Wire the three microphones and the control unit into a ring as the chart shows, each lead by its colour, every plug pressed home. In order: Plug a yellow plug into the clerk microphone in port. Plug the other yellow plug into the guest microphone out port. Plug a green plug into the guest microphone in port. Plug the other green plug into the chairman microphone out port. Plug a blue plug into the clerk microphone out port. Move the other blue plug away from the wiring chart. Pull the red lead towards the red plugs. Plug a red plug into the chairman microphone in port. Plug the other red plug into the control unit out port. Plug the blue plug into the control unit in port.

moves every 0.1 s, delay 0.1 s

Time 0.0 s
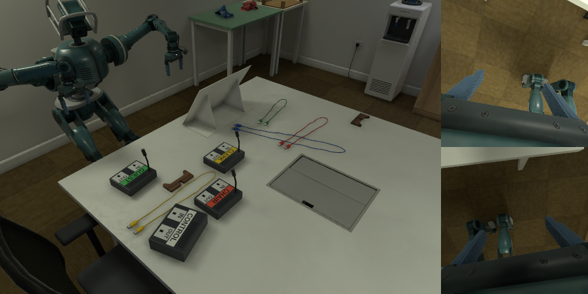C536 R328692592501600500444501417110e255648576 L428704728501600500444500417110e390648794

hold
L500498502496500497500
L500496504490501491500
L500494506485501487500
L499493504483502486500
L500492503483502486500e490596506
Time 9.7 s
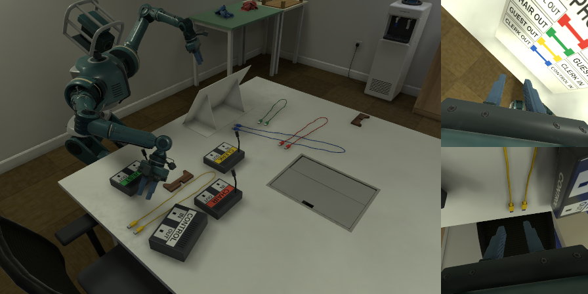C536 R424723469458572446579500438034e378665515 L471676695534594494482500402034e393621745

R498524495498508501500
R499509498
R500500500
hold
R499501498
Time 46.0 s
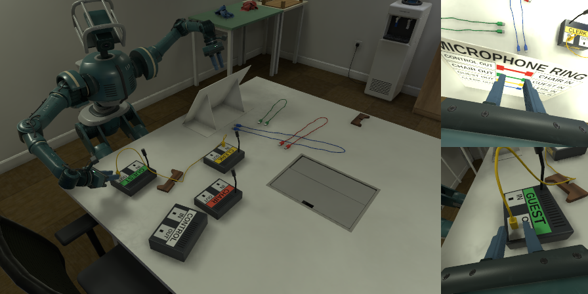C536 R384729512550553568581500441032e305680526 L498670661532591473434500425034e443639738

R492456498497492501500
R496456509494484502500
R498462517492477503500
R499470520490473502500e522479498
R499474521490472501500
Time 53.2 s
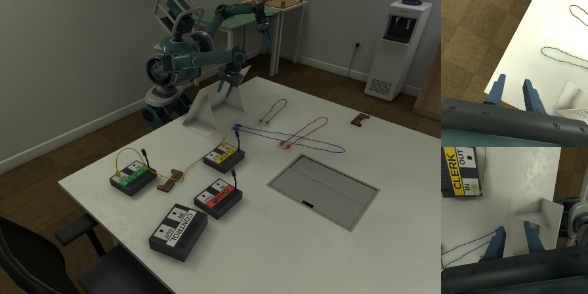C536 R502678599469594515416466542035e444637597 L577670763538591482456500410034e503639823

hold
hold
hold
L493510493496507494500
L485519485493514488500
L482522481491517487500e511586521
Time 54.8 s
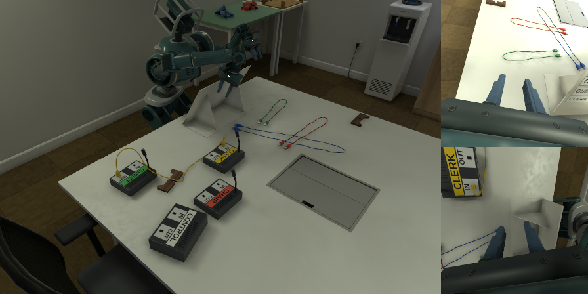C536 R502678598469594515416466542035e444637597 L560688740548567443424500436034e512706819

L498499483505493504500e515457507
L499500485504493504500e516461498
L499499486504493504500e523482484
L501497484505490507500e537500463
L502494479507487509500
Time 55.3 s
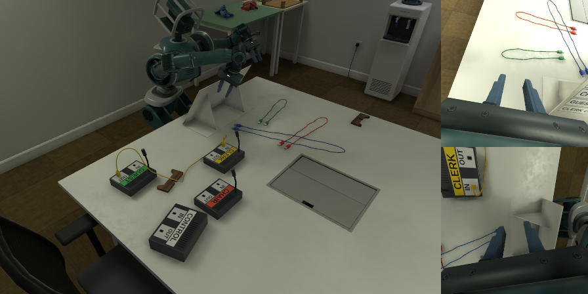C536 R502678598469594515416466542035e444637597 L559688732549574454432500427034e521689818

L503492477509485510500
L502491475509483512500e537479442
L501489474509481514500e527457455
Re500499500 L502488472508479516500e518443463
L502487470507477518500e512442462
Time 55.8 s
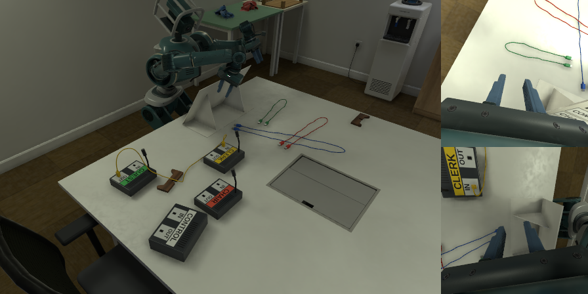C536 R502678598469594515416466542035e444636597 L560683718540590482458500409034e543675786

Re500504499 L502486468506475520500e506447459
L501485466504475521500e502455456
L500485464502475521500e498463456
L500484463500475521500e496471456
L500484462498475521500e493476458
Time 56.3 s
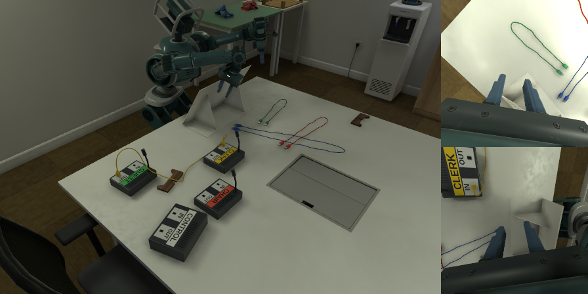C536 R502678598469594515416466542035e444637597 L560676700506600500502500400034e544653763

L500484460496475521500e490478461
L501484459493475520500e490483462
L502483458491475519500
L502484458490475519500
L503487457488475518500
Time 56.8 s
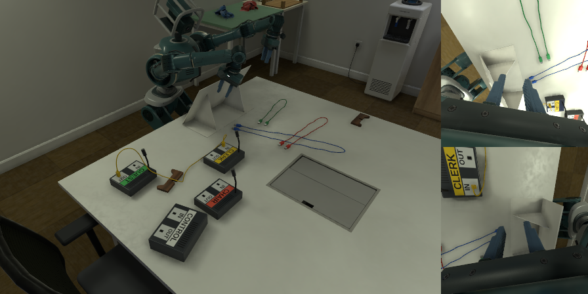C536 R502678598469594515416466542035e444637597 L560668681474596488541500409034e540646746

L503493456486475517500
L504503456485476516500
L505517458485477514500
L505537467487482510500e516535522
L504554479490488507500
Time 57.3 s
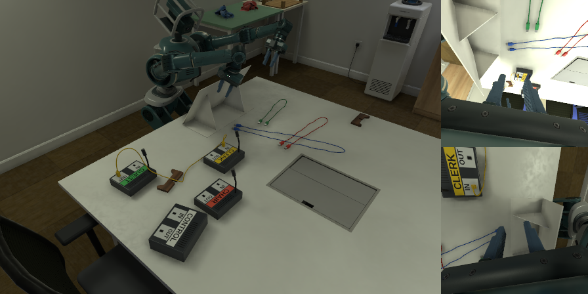C536 R502678598469594515416466542035e444637597 L561667658459578453576501435034e540653737

L502564490495494503500
L501567497498498501500
L500566501
L500567502e502532512
L499566501
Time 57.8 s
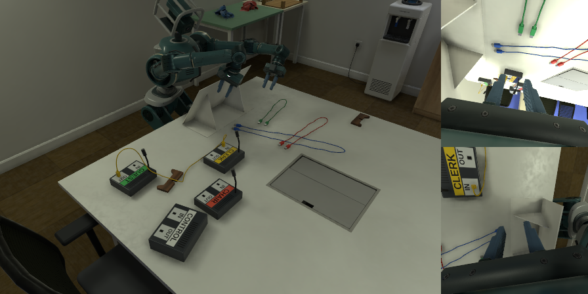C536 R502678598469594515416466542035e444637597 L563698653460571441583500444034e545673747

L500563500
L500557500
L500545500
L500524500
L500507500
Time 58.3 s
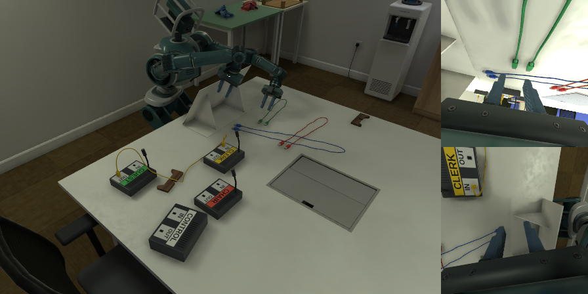C536 R502678598469594515416466542035e444637597 L563730653460571442583500444034e544689748

L500500500
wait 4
L500500499
hold
hold
hold
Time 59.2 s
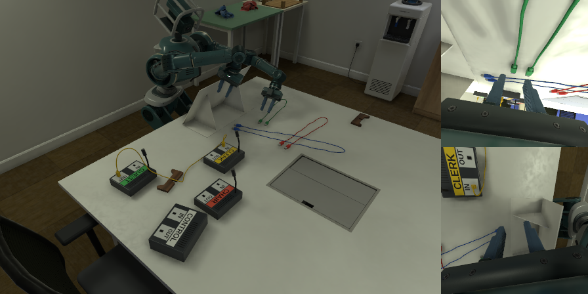C536 R502678598469594515416466542035e444637597 L563731652461571442583500444034e544689748

L493509491500497500500
L486519483499495500497
L483524480500495500500
L487520483500495500492e497507494
L491516487
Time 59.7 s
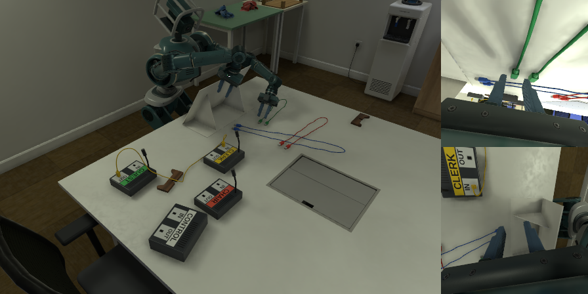C536 R502678598469594515416466542035e444637597 L558738646464571439586500449027e543693746

L494512491
L497507495
L499503499
hold
L500502500500500500491
hold
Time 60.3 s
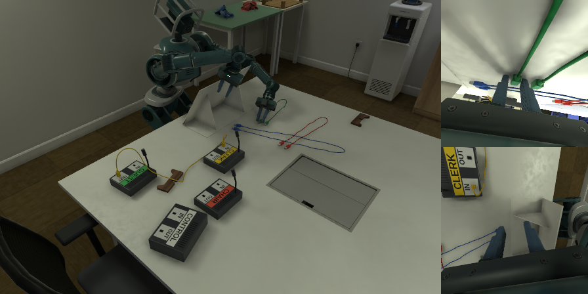C536 R502678599469594515416466542035e444637597 L555742643465571438587500451023e542694743

hold
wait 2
L501504500
L501506500
L501509500
L501512500
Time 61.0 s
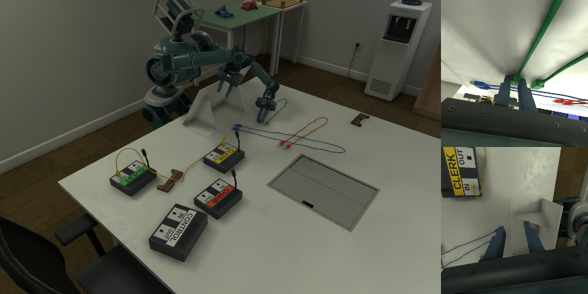C536 R502677599469594515416466542035e444637597 L555742643465570438587500451015e542695743

hold
hold
L500513500
hold
L500512500501500499493
L501508500
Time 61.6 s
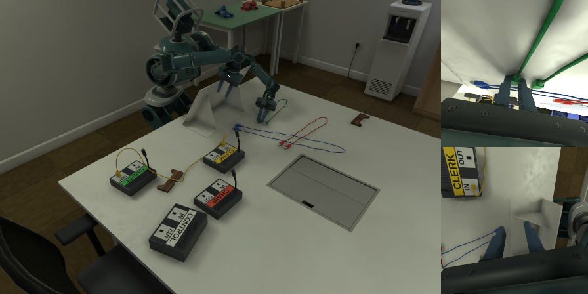C536 R502677599469594515416466542035e444637597 L555742643465569437587500451015e542695743

L501503500
L501502499
hold
hold
hold
hold
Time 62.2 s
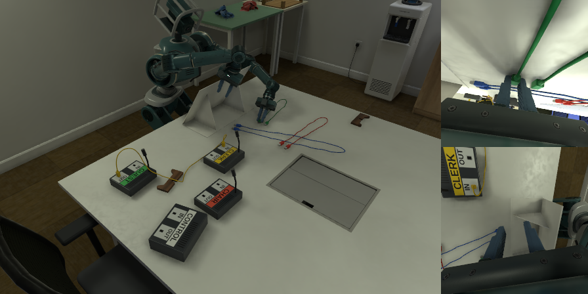C536 R502678599469594515416466542035e444637597 L555742643465570438587500451014e542695743

hold
L500502500501500499510
L500502500501500499507
L500502500500500500500
hold
L500501501500500500513
L501498503
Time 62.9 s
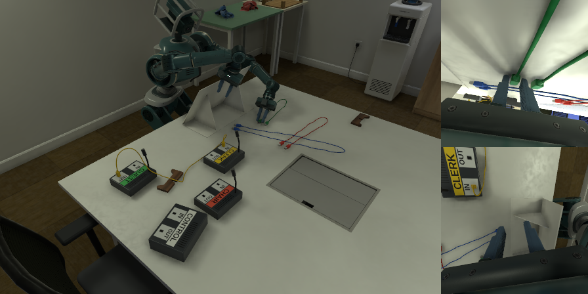C536 R502678599469594515416466542035e444637597 L555742643465570438587500451021e542695743

L504491508
L509480515
L512473520
L512471522
L509478517
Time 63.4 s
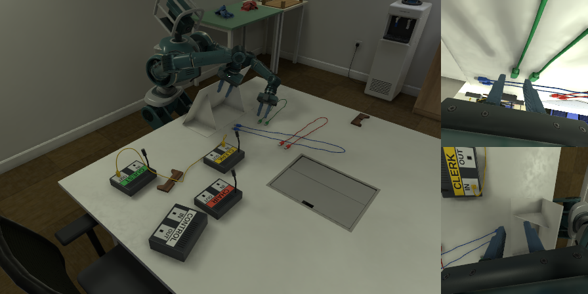C536 R502678598469594515416466542035e444637597 L559735648466571438587499451034e544692749

L505489508
hold
L500500500
hold
L497506496e500499496
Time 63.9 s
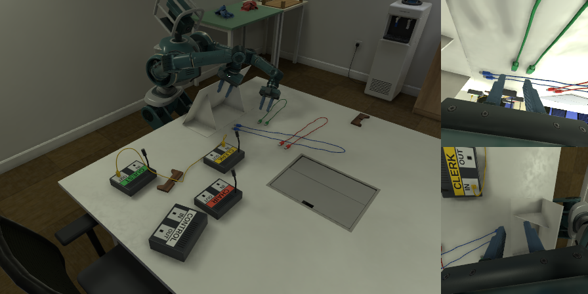C536 R502678598469594515416466542035e444637597 L561729653465571438587500451034e545689753

L493517487
L489524482500500500497
L489525483
L492519486
L494515490
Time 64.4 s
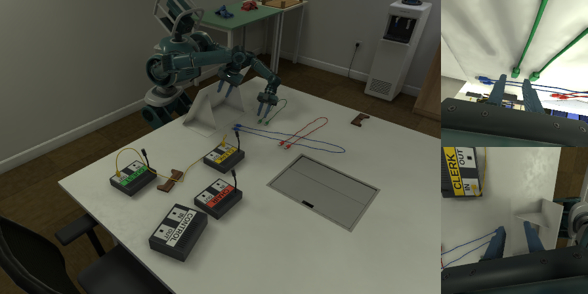C536 R502678598469594515416466542035e444637597 L557737647465571439587500451031e543692747

L496509493
hold
L500501499
hold
L500500500500500500483
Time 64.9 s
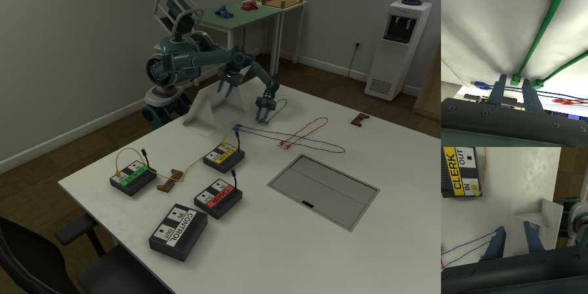C536 R502678598469594515416466542035e444637597 L556742644465571438587500451031e542695744

L500500500
hold
hold
L500501500
L500503500
L500505500
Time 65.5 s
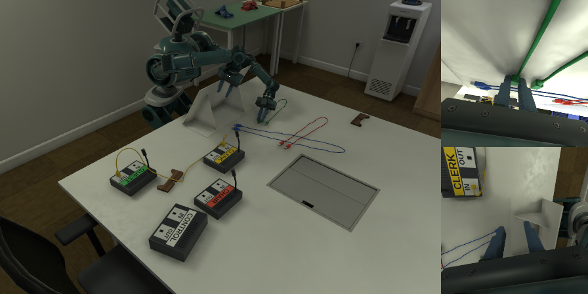C536 R502678598469594515416466542035e444637597 L556742644465571438587500451015e542695744

L500508500
L500510500
hold
hold
L500507500501499500493
L500504500
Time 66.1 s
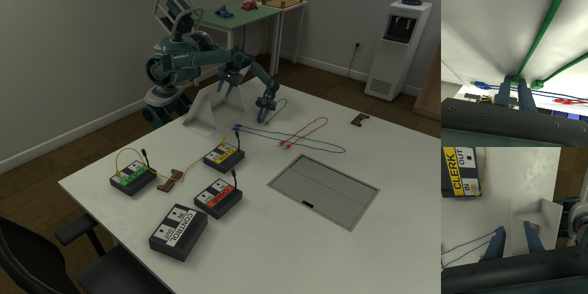C536 R502677599469594515416466542035e444637597 L556742644465570438587500451015e542695744

L500503500
L500503500501500499500
hold
hold
hold
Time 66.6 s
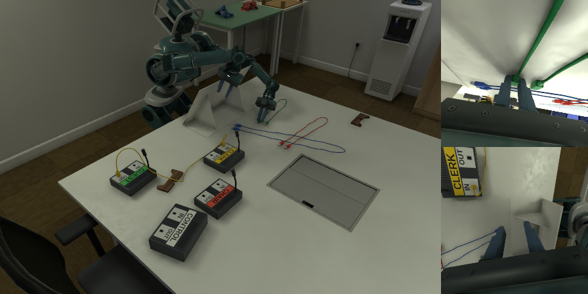C536 R502678599469594515416466542035e444637597 L556742644465570438587500451014e542695744

hold
L500485500
L501465500e506479504
L501447500
L500441500
L500437500
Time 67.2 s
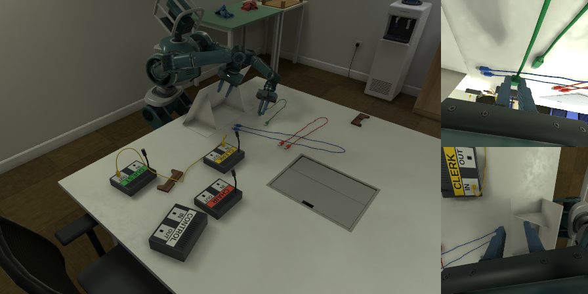C536 R502678598469594515416466542035e444637597 L556726644466571438587500451014e544688746

L500435500
Re499500500 L500435500e501464496
L500435500
L500435500
L500435499
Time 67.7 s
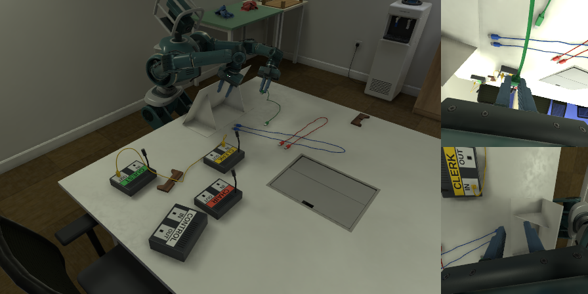C536 R502678598469594515416466542035e444637597 L556689644465570438587500451014e545668744

L500435499500499500500
L500439500
L500461500
L500485499
hold
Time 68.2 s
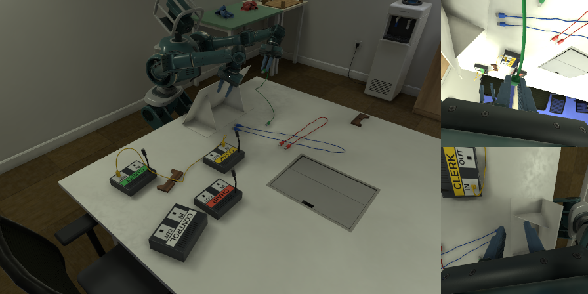C536 R502678598469594515416466542035e444637597 L555665644465571438587500451014e541656738

hold
L500501500
hold
hold
L500502500
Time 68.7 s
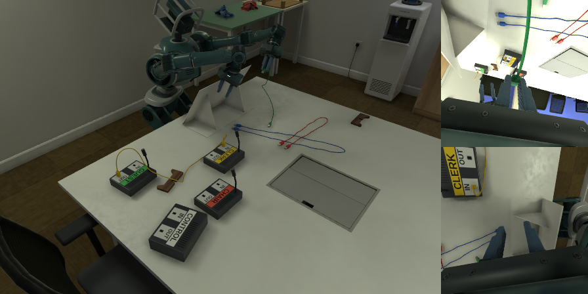C536 R502678598469594515416466542035e444637597 L556665644465570438587500451014e541655738

hold
hold
hold
hold
hold
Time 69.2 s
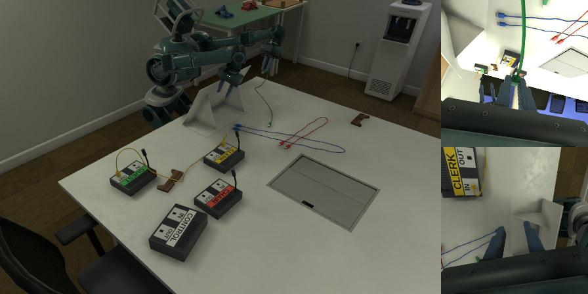C536 R502678598469594515416466542035e444637597 L556666644465570438587500451014e541656738

B499497497
B497493493
B495489489
B493485485
B491480480
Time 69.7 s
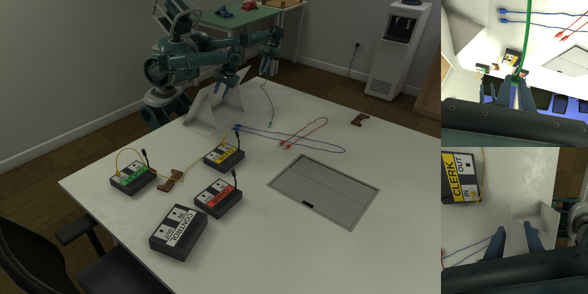C536 R497678595470594516417466544035e440637595 L551666639464570439586500449014e539656734

B489477476
B488474473
B486471470
B485468467
B484465465
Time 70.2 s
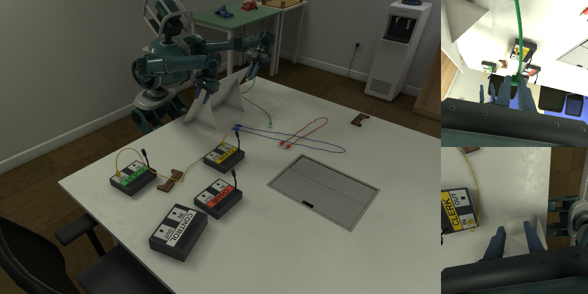C536 R473678580471594519422465552035e419637587 L532666619458570442581500441014e529656717

B483464463
B482462461
B482462460
B481461460
B481461460
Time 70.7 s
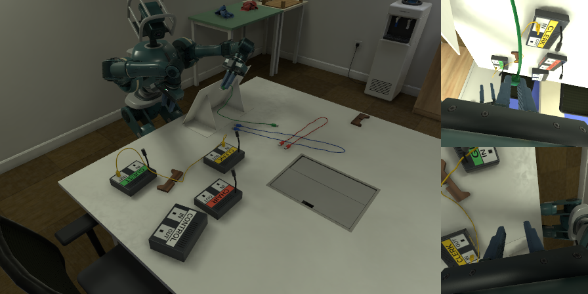C536 R436678563474594523430466562035e384637577 L500666593451570449572500431014e511656691

B481461460
B482462460
B483464462
B484466464
B485468467
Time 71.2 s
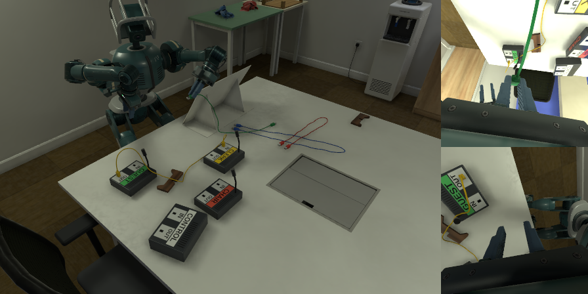C536 R393678551478594527440466572035e340637573 L460666571443570457560500420014e485656663

B486470469
B488473473
B489476476
B491480480
B493484483
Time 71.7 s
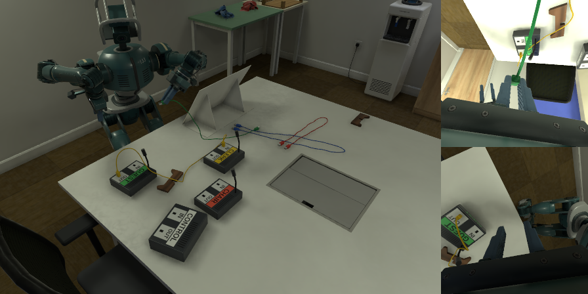C536 R367678547481594528447466577035e318637573 L436666560440570462553500415014e470656651

B495488488
B496492492
hold
hold
hold
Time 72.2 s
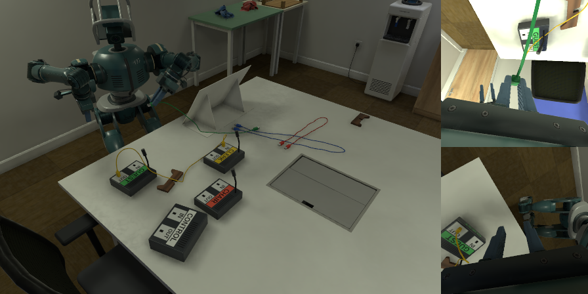C536 R358678546482594529449466579035e307637574 L427666557439570464550500414014e462656646

hold
hold
hold
hold
hold
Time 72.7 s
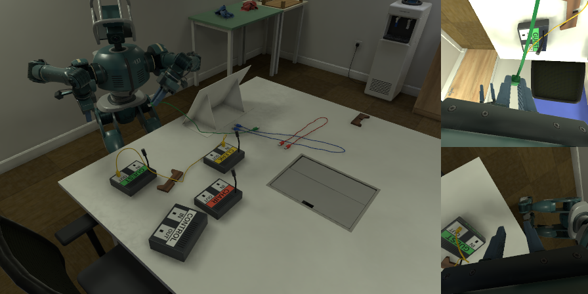C536 R358678546481594529449466579035e308637574 L427666557439570464550500414014e463656646

hold
L504501513503512494500
L508502527506523488500
L510501533506528484500
L511502533505529483500
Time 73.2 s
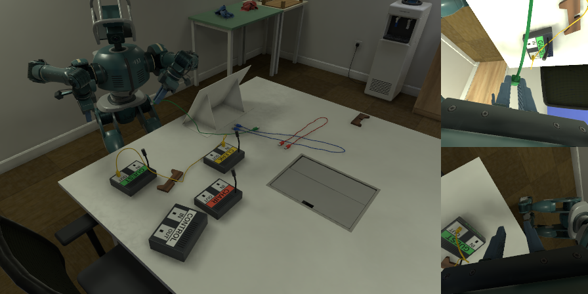C536 R358678546481594529449466579035e308637574 L429666564441578480531500405014e460654644

L512502533503530483500
L512502532502530483500
L512502530500529482500e503488508
L512502528498529483500e508483514
L511504525496529484500e511479519
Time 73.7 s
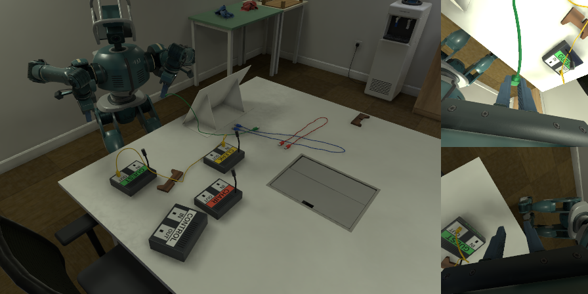C536 R358678546481594529449466579035e308637574 L435668582469595508474499403014e457645646

L510506520495529485500e510479520
L507508514493529485500e509484518
L503509509491529486500e510492515
L500512502490529488500e510498511
L496515495489529489500
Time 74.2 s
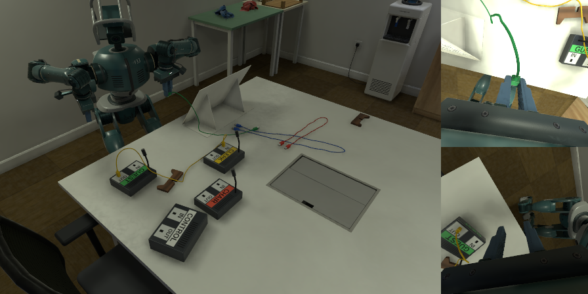C536 R358678546481594529449466579035e308637574 L438672588498600502429500430014e463639655

L491520486487529490500
L485524478486529492500
L479528467485529493500
L474533459485529495500
L470535455484529497500
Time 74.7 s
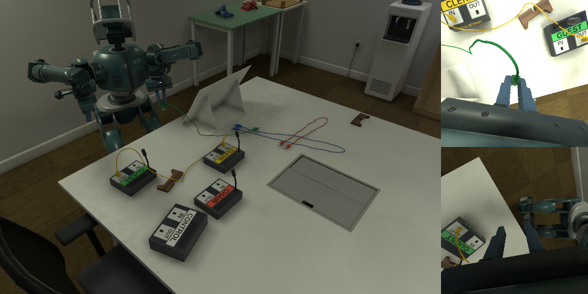C536 R358678546481594529449466579035e308637574 L431684577507597477405500470014e465643654

L469535454483529498500
L468535454483529500500
L467535454483529502500
L465535454483529504500
L465534455483529506500e488542484
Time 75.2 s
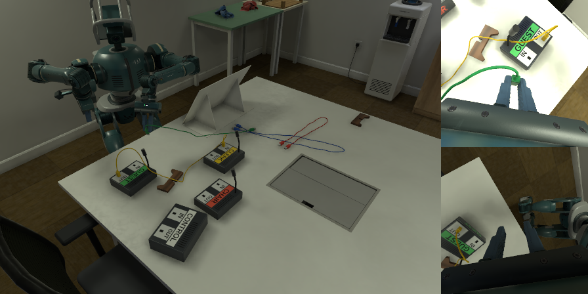C536 R358678546481594529449466579035e308637574 L415702553489586450402500522014e461659644

L466535457485528507500e482543484
L470536462487525507500
L481537475491516505500
L492534489495507503500
L498521497
